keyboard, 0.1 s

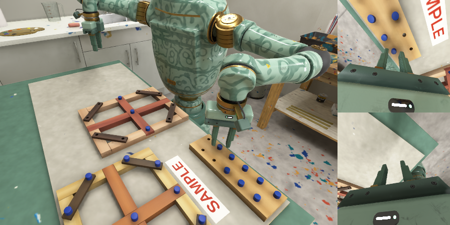R -339 314 940, -1 100 0, 18 0 98, 36. L 155 398 396, 0 100 -1, -98 0 18, 29. Base. Camera 454, 1 60 80, 100 -1 0

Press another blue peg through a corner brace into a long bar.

L> f4
